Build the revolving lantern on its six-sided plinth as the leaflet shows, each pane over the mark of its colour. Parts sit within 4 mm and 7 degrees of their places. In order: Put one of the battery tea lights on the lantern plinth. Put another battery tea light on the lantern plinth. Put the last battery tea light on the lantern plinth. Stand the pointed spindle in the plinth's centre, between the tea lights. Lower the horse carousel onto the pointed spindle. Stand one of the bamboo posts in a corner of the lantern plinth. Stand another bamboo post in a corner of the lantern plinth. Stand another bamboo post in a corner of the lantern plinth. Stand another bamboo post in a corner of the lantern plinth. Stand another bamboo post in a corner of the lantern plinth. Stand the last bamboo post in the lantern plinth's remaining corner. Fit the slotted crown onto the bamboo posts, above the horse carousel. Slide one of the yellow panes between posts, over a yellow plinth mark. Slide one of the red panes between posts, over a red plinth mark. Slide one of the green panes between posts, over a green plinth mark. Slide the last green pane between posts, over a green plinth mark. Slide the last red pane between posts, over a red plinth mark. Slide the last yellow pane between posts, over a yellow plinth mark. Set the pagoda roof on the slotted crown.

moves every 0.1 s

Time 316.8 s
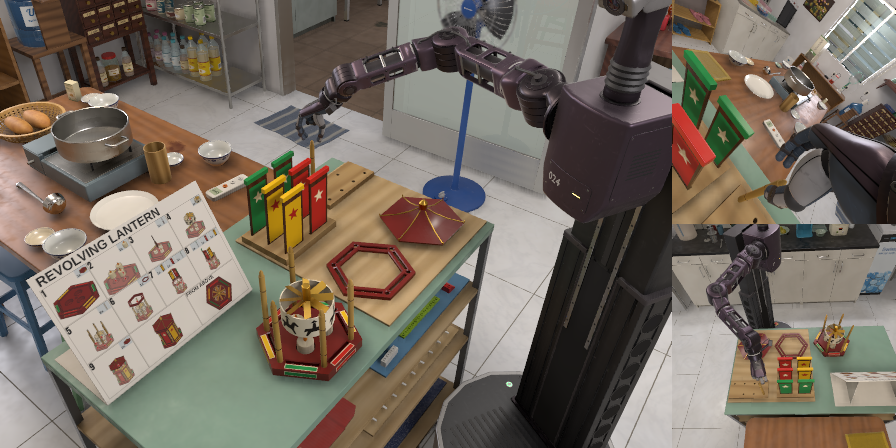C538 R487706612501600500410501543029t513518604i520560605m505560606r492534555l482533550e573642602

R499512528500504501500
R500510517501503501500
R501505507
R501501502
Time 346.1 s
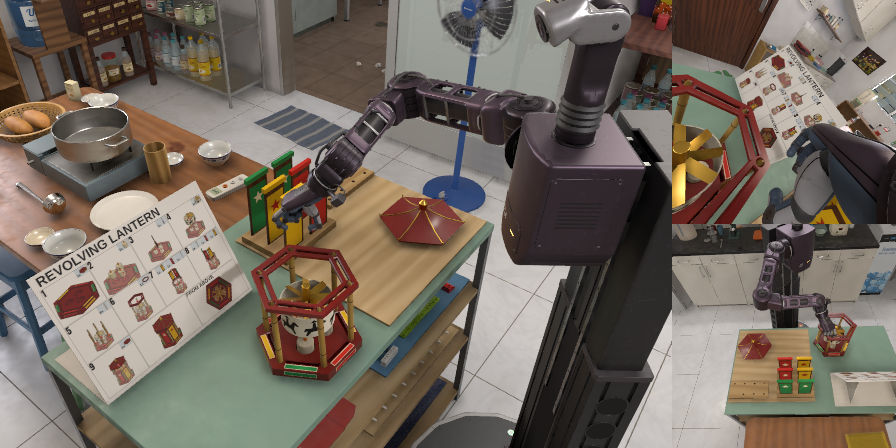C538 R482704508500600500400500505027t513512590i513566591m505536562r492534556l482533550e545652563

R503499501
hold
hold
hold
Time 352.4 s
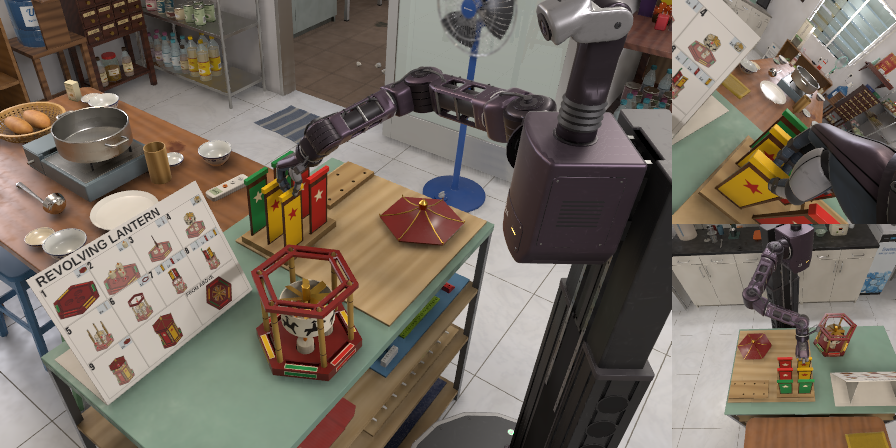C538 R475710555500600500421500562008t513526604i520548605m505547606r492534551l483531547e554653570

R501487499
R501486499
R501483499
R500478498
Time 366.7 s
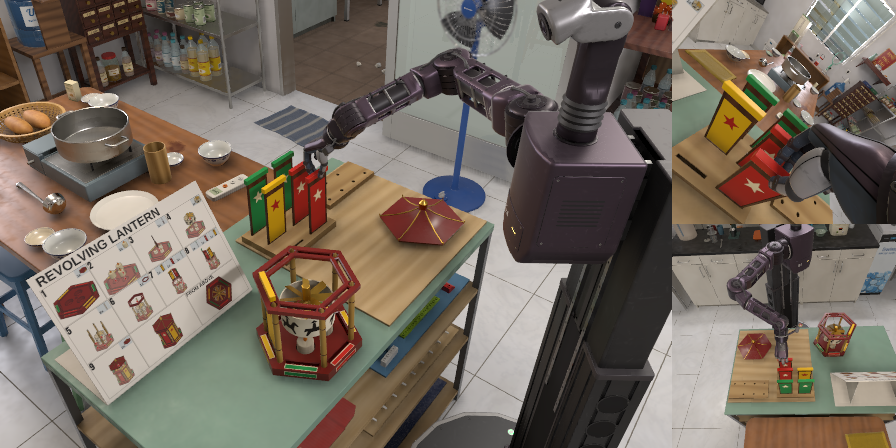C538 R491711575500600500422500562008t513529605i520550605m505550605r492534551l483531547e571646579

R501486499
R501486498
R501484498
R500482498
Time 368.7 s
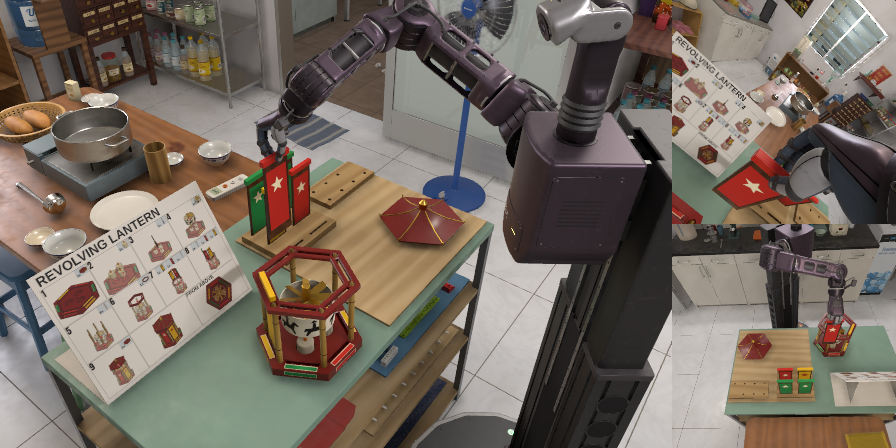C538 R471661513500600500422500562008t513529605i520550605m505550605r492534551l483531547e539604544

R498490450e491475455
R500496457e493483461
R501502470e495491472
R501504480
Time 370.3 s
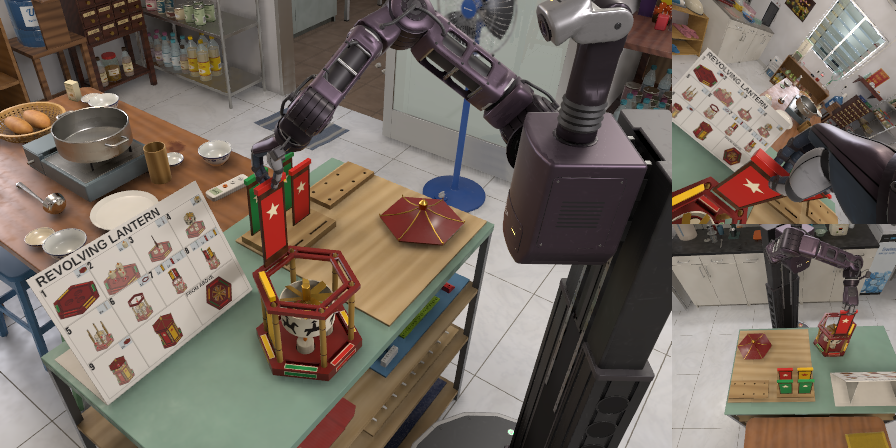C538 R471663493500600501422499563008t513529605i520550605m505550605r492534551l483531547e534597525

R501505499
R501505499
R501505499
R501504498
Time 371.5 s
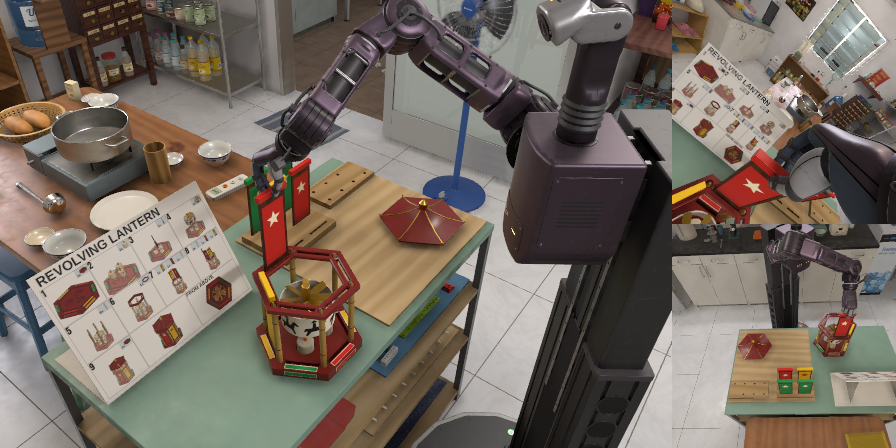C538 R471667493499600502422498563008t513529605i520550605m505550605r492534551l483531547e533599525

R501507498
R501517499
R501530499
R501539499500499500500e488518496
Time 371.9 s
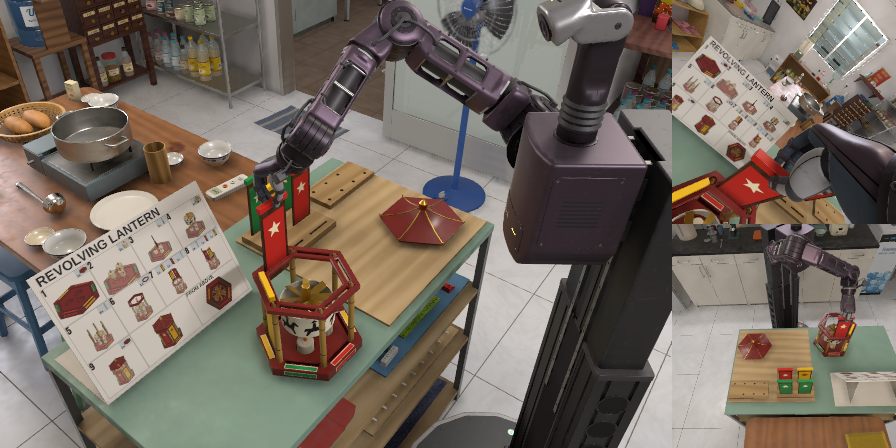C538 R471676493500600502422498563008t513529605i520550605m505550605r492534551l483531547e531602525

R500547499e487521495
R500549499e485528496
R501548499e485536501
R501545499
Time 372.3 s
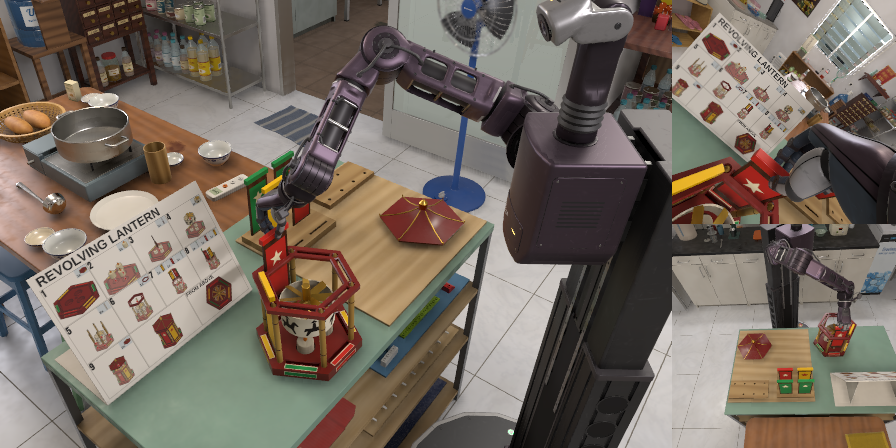C538 R471695493500600502422499562008t513529605i520550605m505550605r492534551l483531547e525613523

R501536499500499500500
R501526499
R502514498
hold
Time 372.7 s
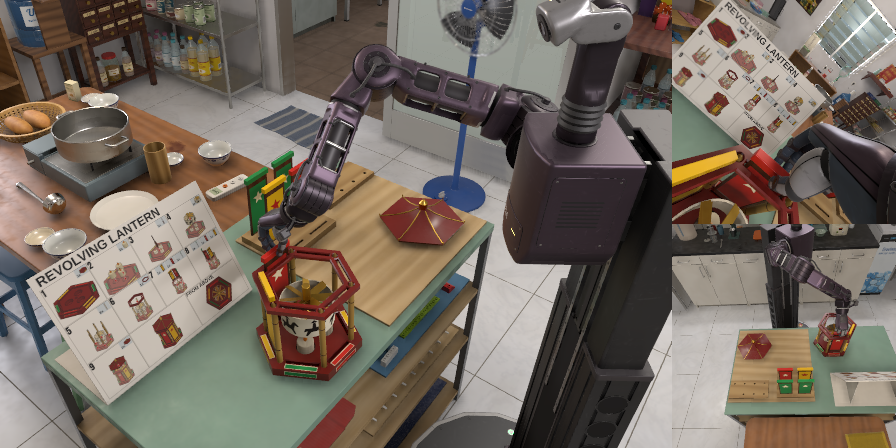C538 R471705493500600502421499561008t513529605i520550605m505550605r492534551l483531547e522621523

R501500499
hold
hold
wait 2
R501501500
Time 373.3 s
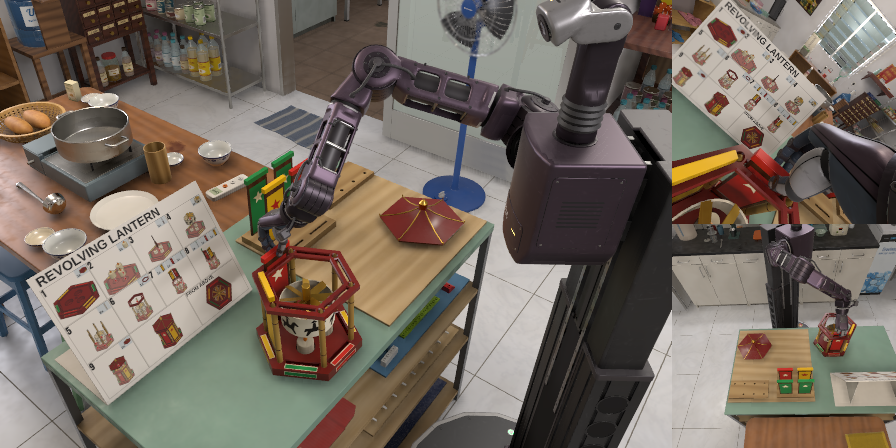C538 R471705493500600502421499561008t513529605i520550605m505550605r492534551l483531547e522622523

R501502500e499507505
R501503500e499509506
R501503499e499508504
R501504499
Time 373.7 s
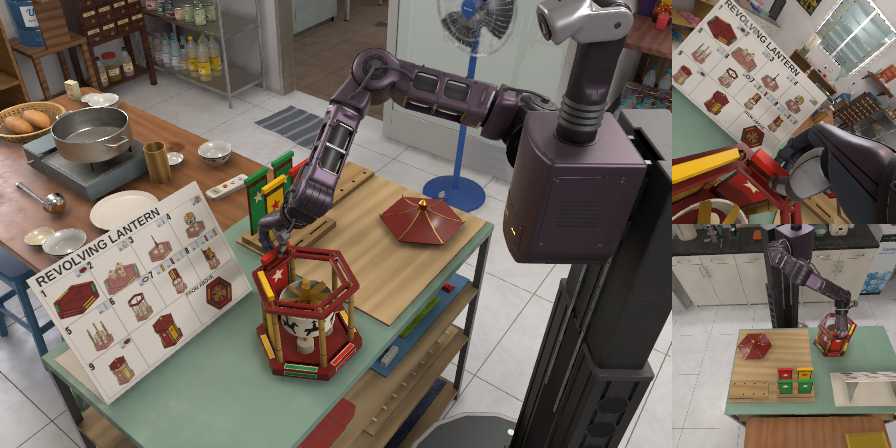C538 R471706494500600502421499561008t513529605i520550605m505550605r492534551l483531547e522624525

R501504499
R501505499
R501506499
R501506498
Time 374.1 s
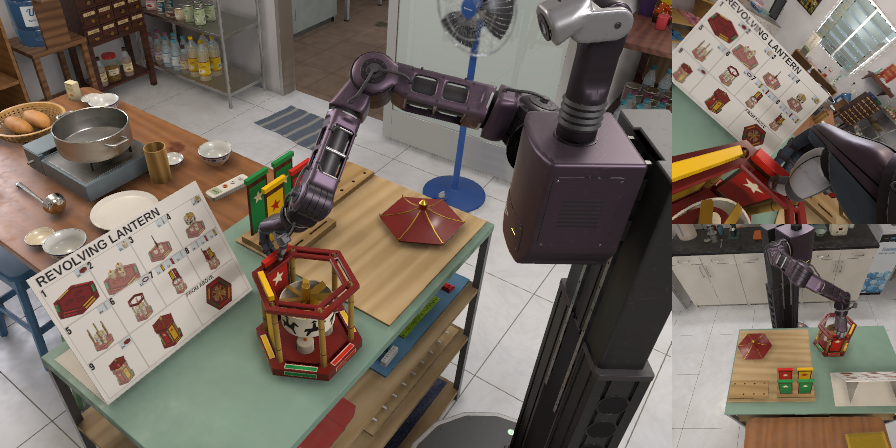C538 R471709494500600502421499561008t513529605i520550605m505550605r492534551l483531547e521626525

R501505499
R501505499
hold
hold
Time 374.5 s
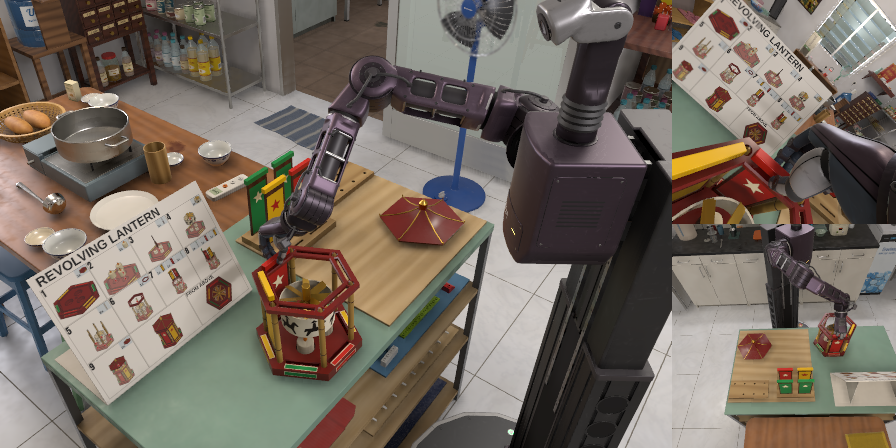C538 R471711494500600502421499561008t513529605i520550605m505550605r492534551l483531547e521628524

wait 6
Rt501506498i499497499m500497499
R501499499t500502500i500499500m500499500
Rt500499500i500501500m500501500
Rt500497500i500503500m500503500
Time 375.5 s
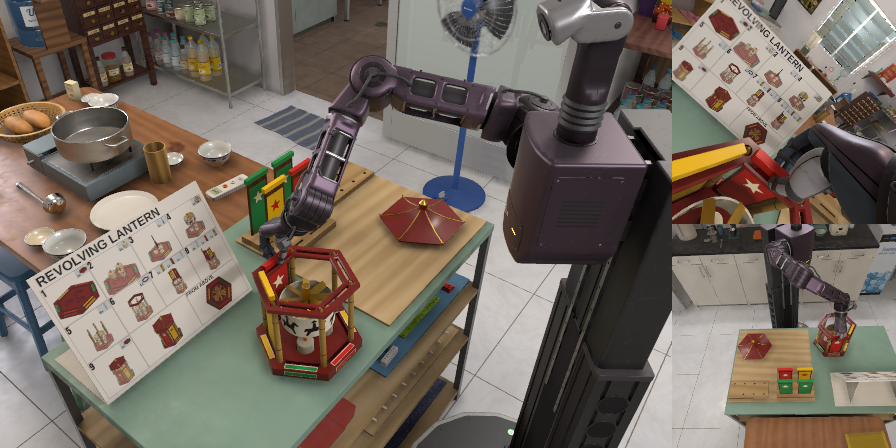C538 R471711494500600502421499561010t513528605i520550606m505550606r492534551l483531547e521627524

Rt500495500i500505500m500505500
Rt500491500i500510500m500509500r500500502l500500501
Rt500493500i500507500m500507500l499501502
Rt500496500
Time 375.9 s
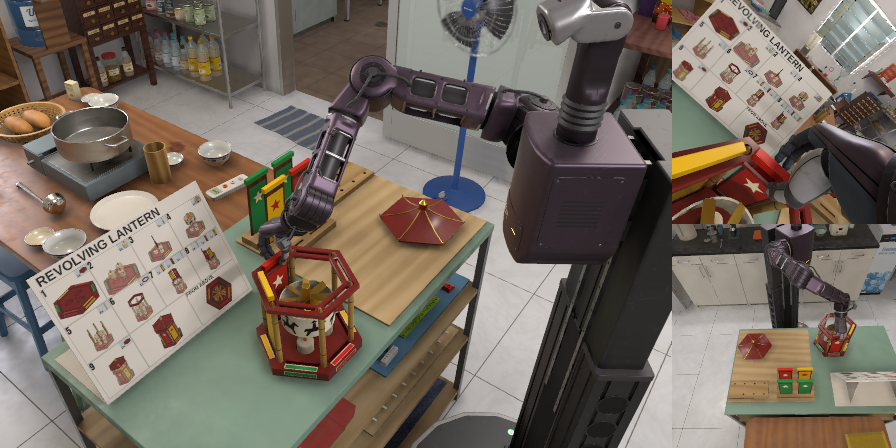C538 R471711494500600502421499561026t513520605i520559606m505558606r492533553l483531548e521627524

Rr500500502l500501502
Rl500501501
hold
Rt500501500r499500501
R501498498
R501493498
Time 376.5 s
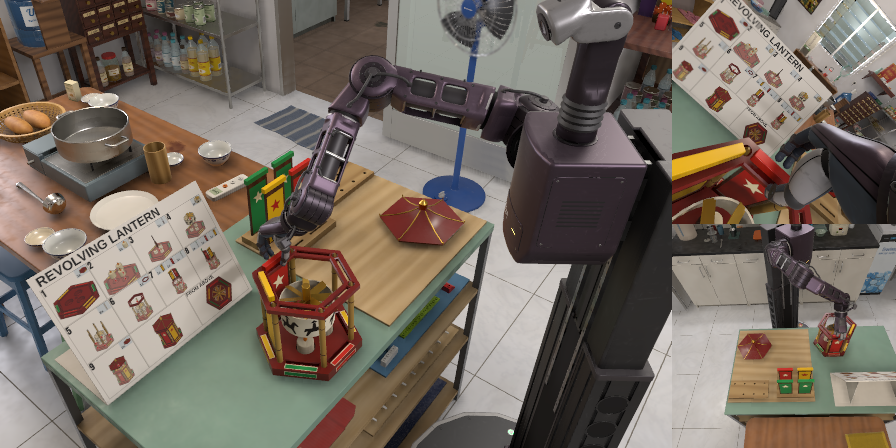C538 R471710493500600502421499561027t513519605i520559606m505560606r491533555l482533550e521627524

R501487499
R497483504
R492481510
R484478521
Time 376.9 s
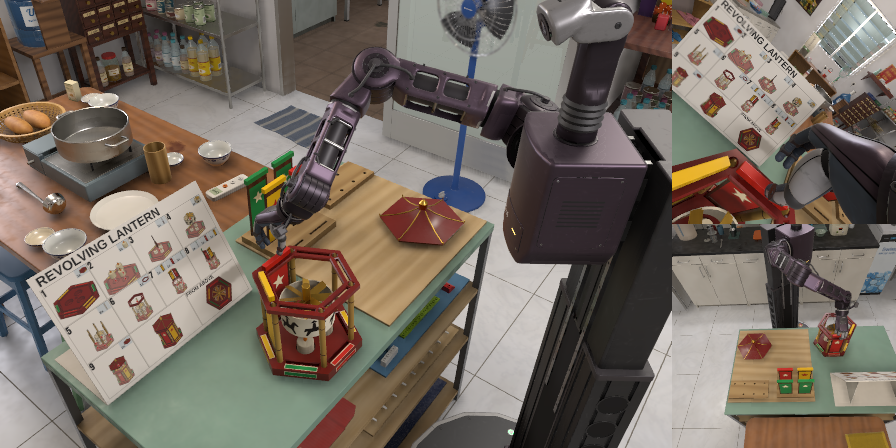C538 R468704496500600502421499561027t513520605i520559606m505560606r491533555l482533550e522624526

R479476530
R475476537499500500500e509498524
R474478541e508503524
R475482544e508509524
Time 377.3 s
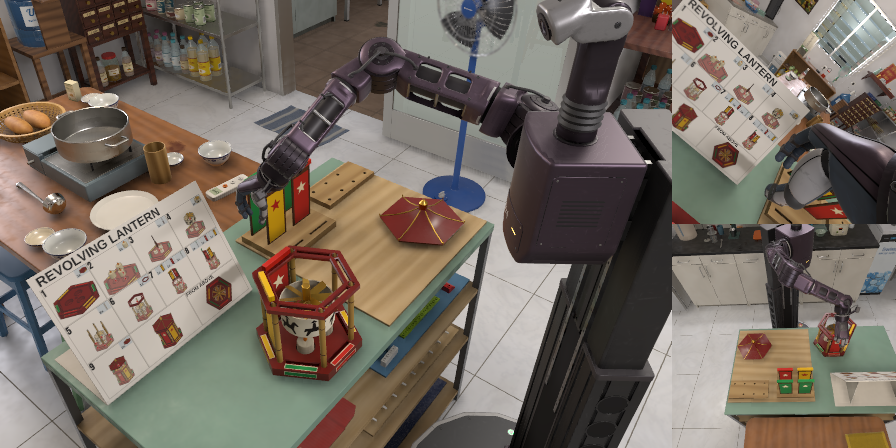C538 R458695512500600501421500561027t513520605i520559606m505560606r491533555l482533550e525623535

R476487546e507512521
R480493550500501500500
R484497552
R489503552
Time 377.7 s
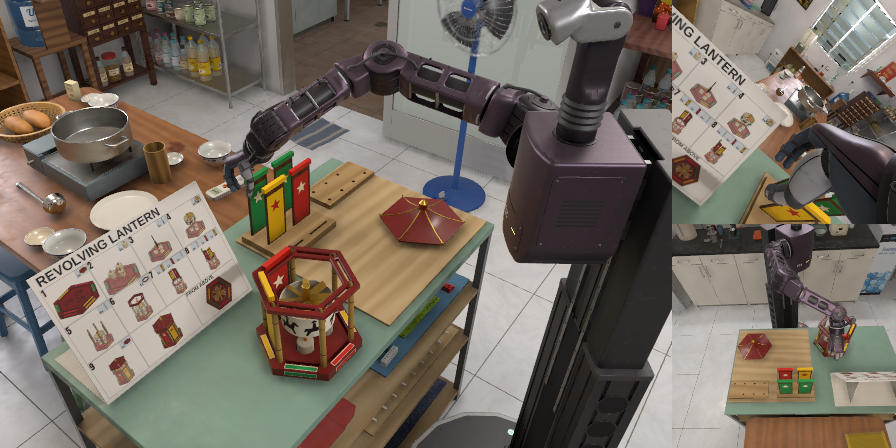C538 R450692532501600500422501562027t513520605i520559606m505560606r491533555l482533550e528628543

R493507553
R498512554
R503514553e510512517
R506517552e510511515
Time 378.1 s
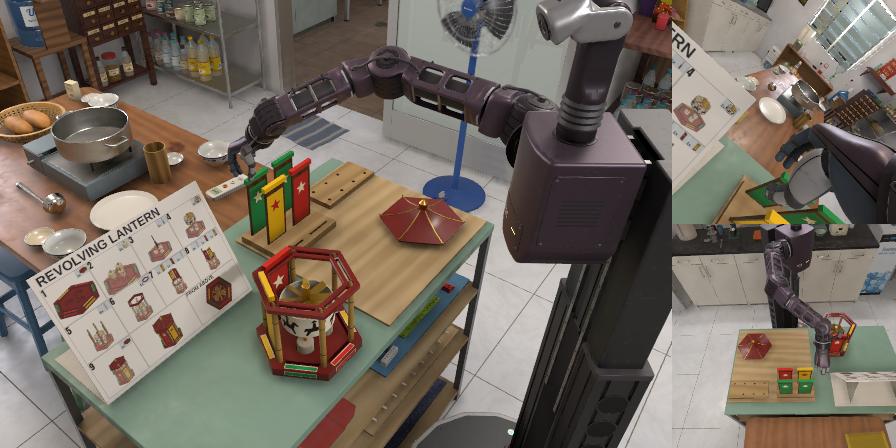C538 R449698554501600500421500562027t513520605i520559606m505560606r491533555l482533550e532633550

R508517548500500501500
R508517541
R508515533
R507513523
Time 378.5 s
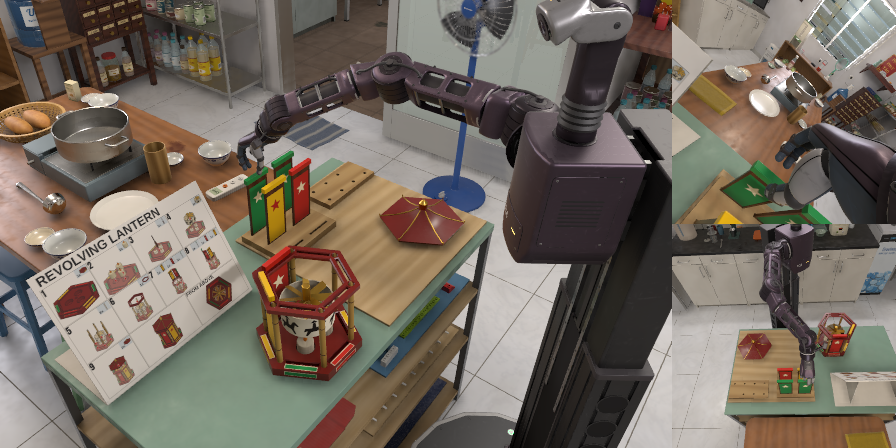C538 R452705571500600500421500562027t513520605i520559606m505560606r491533555l482533550e535639555

R505510513
R503505506500501500500
hold
R501499499500500500500
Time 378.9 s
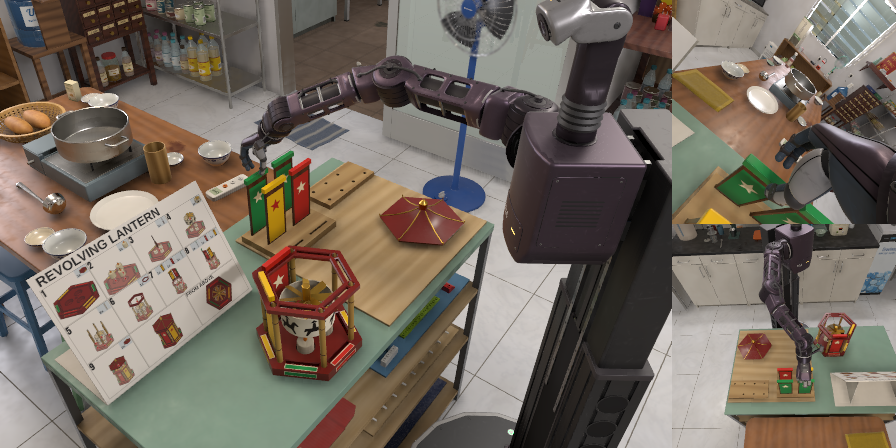C538 R453707573500600500422500562027t513520605i520559606m505560606r491533555l482533550e536641555

hold
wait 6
R502503498t500506500i500494500m500494500
R502507498
R501509498t500506500i500494500m500494500
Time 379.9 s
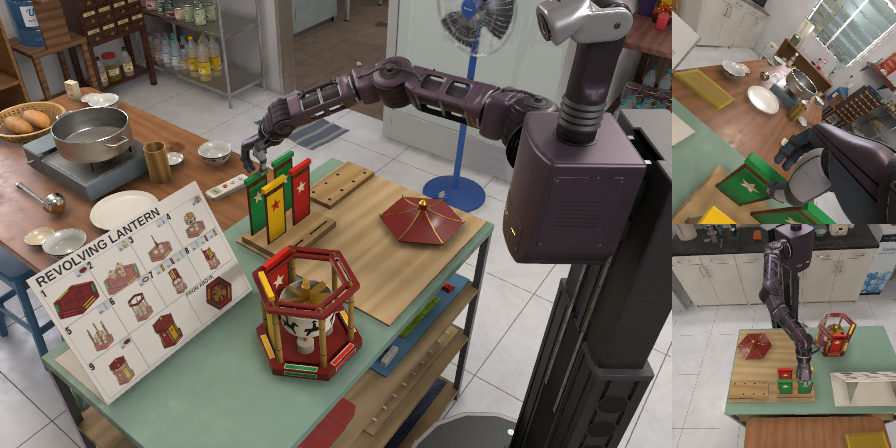C538 R453708573500600500422500562019t513524605i520555606m505555606r491533555l482533550e536642555

R500508498t500506500i500494500m500494500
R500505498t500506500i500494500m500494500
R500501500t500506499i500494499m500494499
R500499500t500503499i499498499m500498499
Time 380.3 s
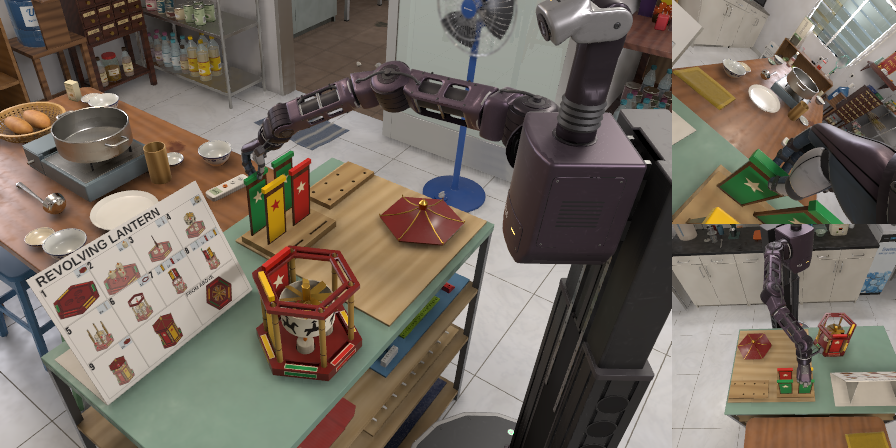C538 R452711573500600500422500562009t513528605i521549606m505550606r491533555l482533550e535643554

R499499500t500508497i499497499m500497498r500501499
Rt501510497i499496499r500500497l500500498
Rm500496498l501500498
Ri499495498r500500498l501500498
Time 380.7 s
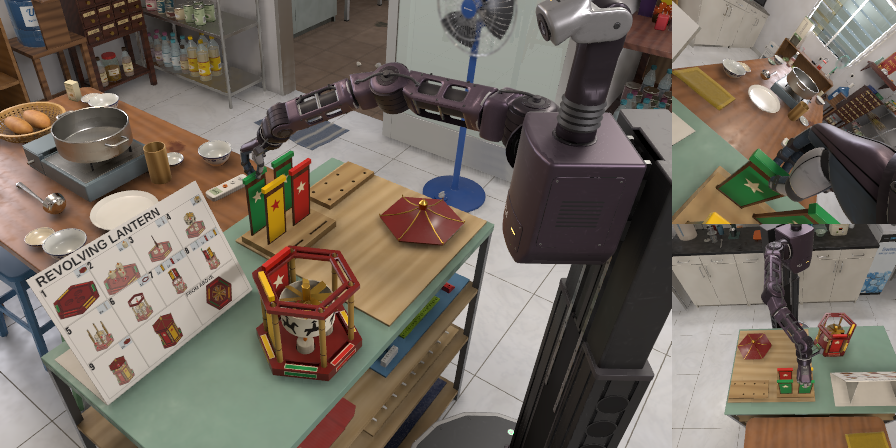C538 R452711573500600500422500562008t513529605i520550606m505550606r491533553l482533548e534644554

Rr500500498l501500498
hold
Rr500500498l500500498
hold
Ri499496499r500501498l501499500
hold
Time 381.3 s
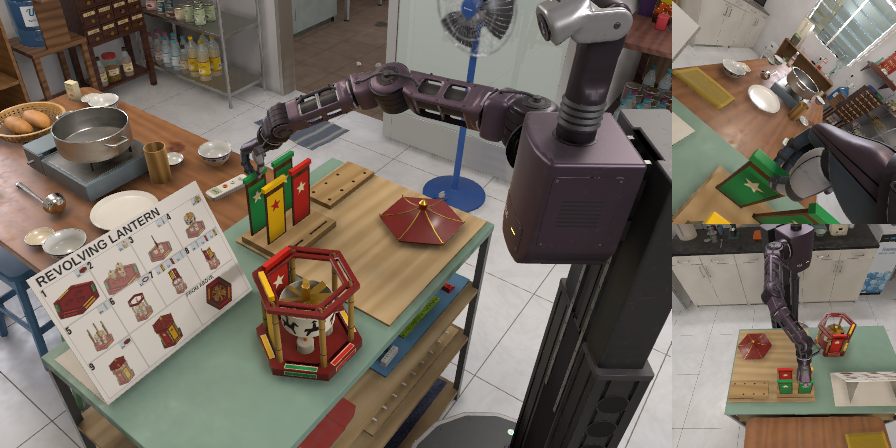C538 R452711573500600500422500562008t513529605i520550606m505550605r492534550l483532546e534644554

hold
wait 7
R502495499
R502490499
R502486499
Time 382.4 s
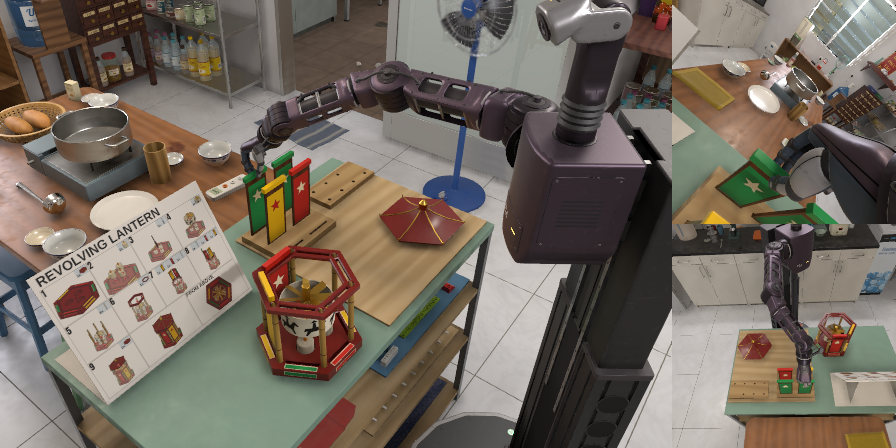C538 R452709574500600500422500562008t513529605i520550606m505550605r492534549l483532546e535643554

R501485498
R501483499
R501479499500499500500
R500469496500494500500
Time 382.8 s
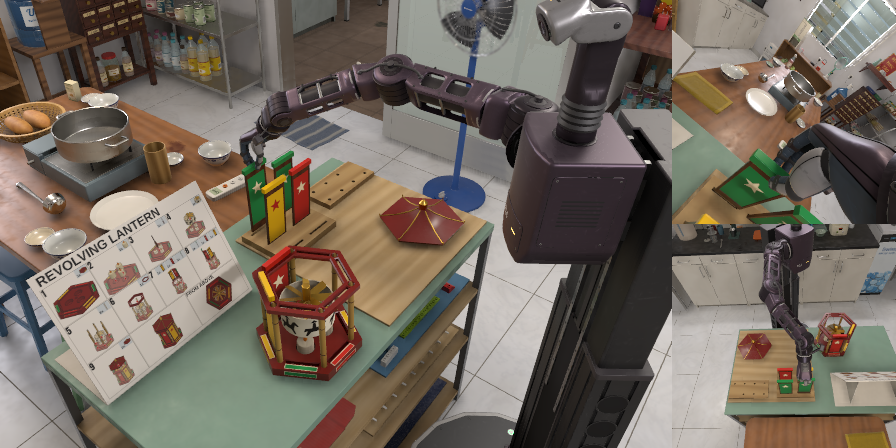C538 R452703574500600500421500562008t513529605i520550606m505550605r492534549l483532546e536639556

R499461492500488500500e507481507
R496459485500483500500e506480504
R495462480500480500500
R493467474500479500500
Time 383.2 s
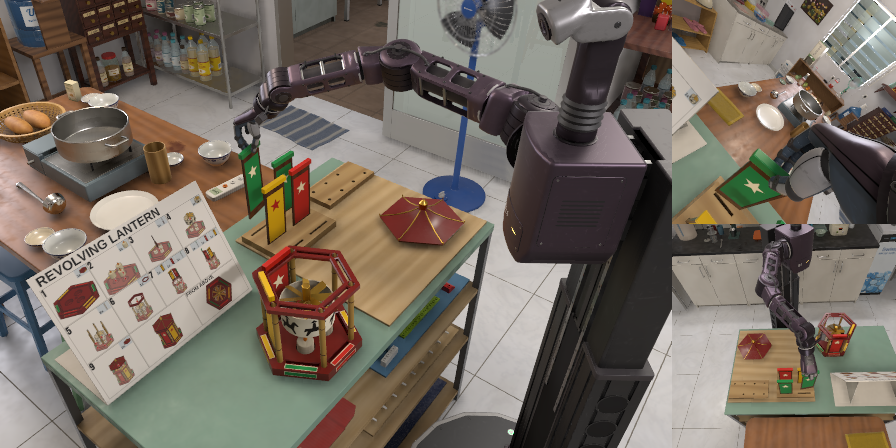C538 R450688569500600500410500544008t513529605i520550606m505550605r492534549l483532546e538632558

R494472473500480500500
R495476471500480500500
R497478471500480500500
R500480471500480500500
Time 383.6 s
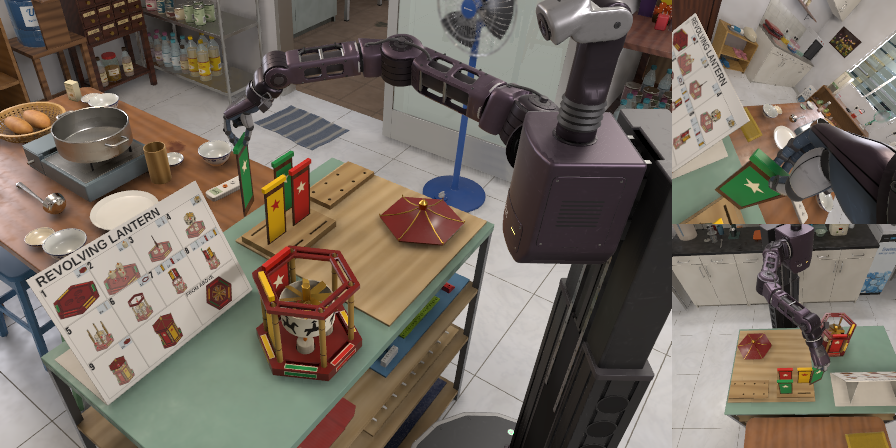C538 R448678558500600500402500517008t513529605i520550606m505550605r492534549l483532546e538629557

R503481472500480500500
R506482473500480500500
R509482475499480500500
R513483476499480500500e506493505
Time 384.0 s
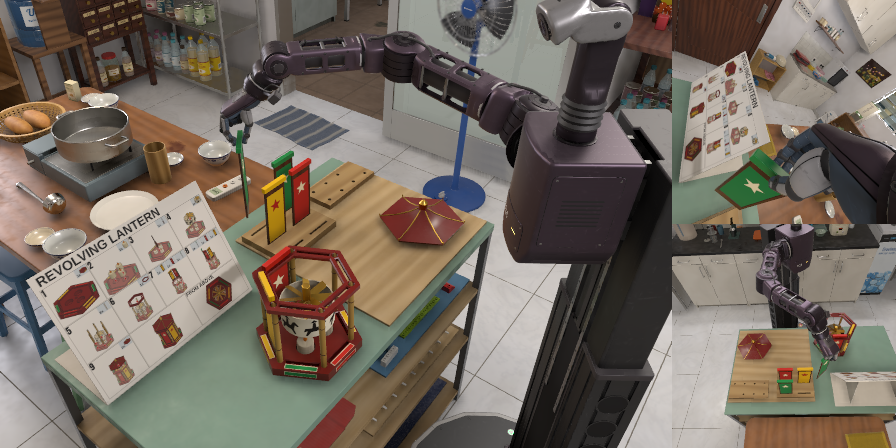C538 R449671548500600500401500490008t513529605i520550606m505550605r492534549l483532546e539628557

R516483477500480500500
R519484479500480500500
R521485480500480500500
R522487481500480500500
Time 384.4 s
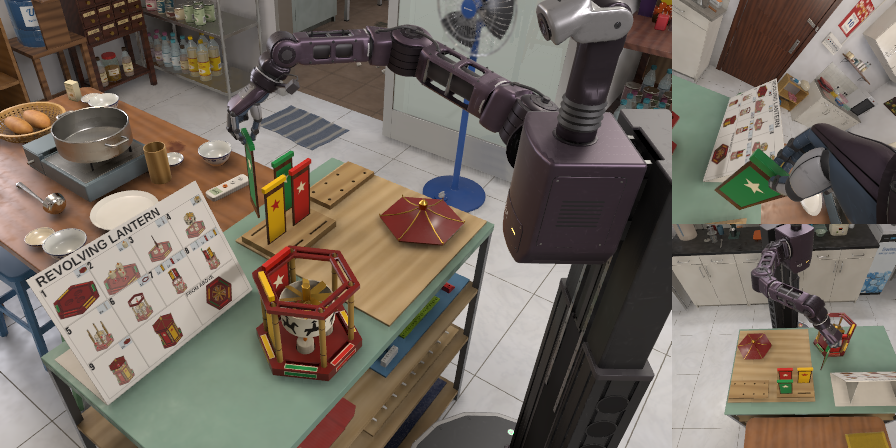C538 R456664539500600500407500462008t513529605i520550606m505550605r492534549l483532546e542625561

R522487481500480500500
R523488481499480500500
R524488481499480500500
R525490480500480499500
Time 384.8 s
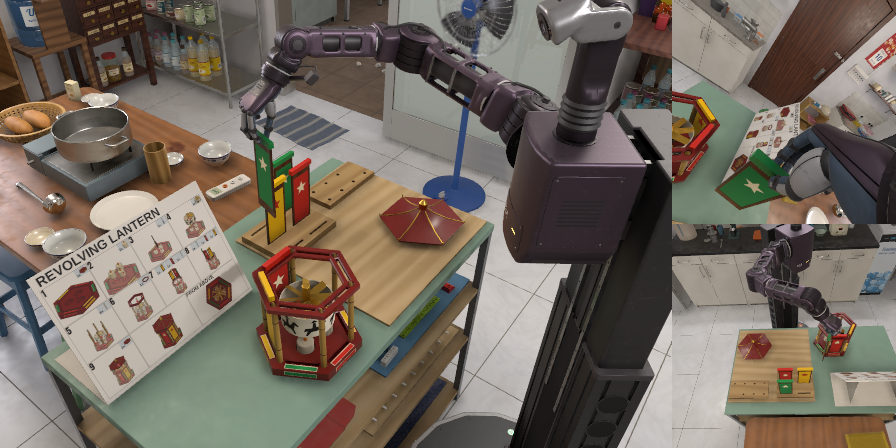C538 R465660532499600500421500438008t513529605i520550606m505550605r492534549l483532546e546626564

R525491480500480499500
R525492477500479500500e504498503
R525493475500479500500e503497502
R524495473500480500500
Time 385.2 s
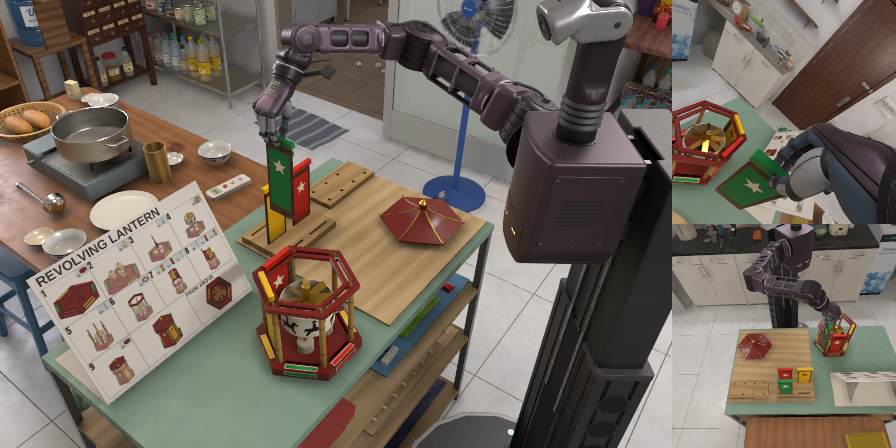C538 R474657524499600500442500418008t513529605i520550606m505550605r492534549l483532546e547625565

R524497471500480499500
R524500469500480499500
R523501466500480499500
R521503465499482500500
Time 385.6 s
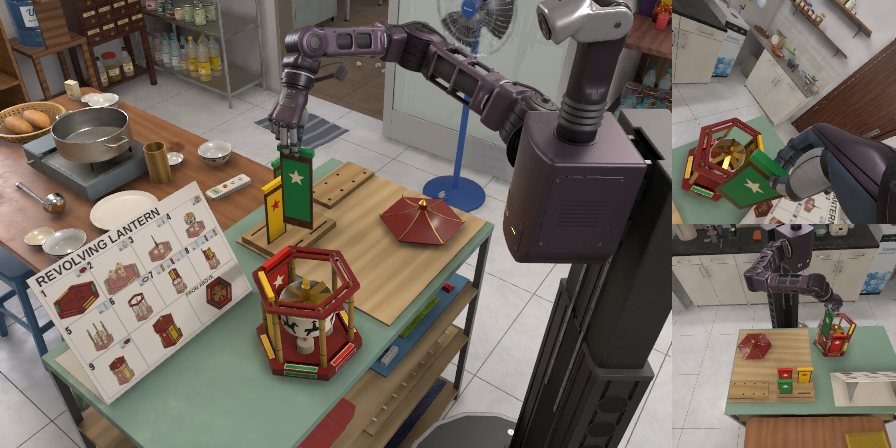C538 R484656512500600501467500406008t513529605i520550606m505550605r492534549l483532546e546625564

R519505467499484500500
R515507474500488500500e494501495
R510507482500492500500e496499496
R505504490500496500500
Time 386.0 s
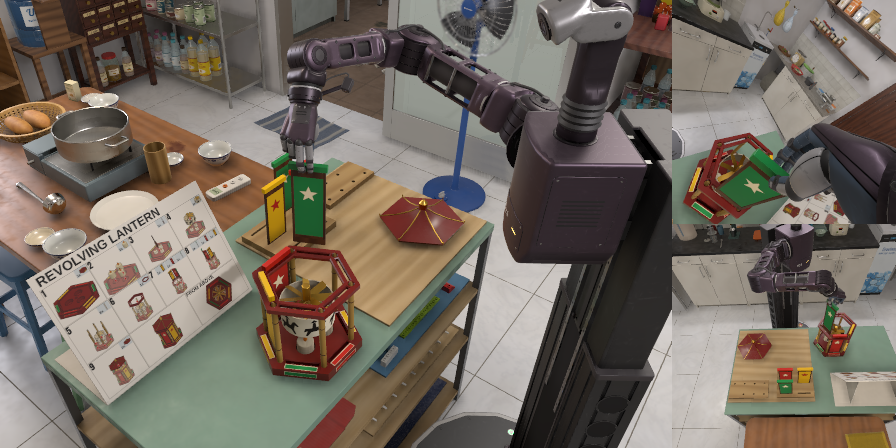C538 R489659501500600500484500401008t513529605i520550606m505550605r492534549l483532546e544626562

hold
hold
hold
hold
R501500499
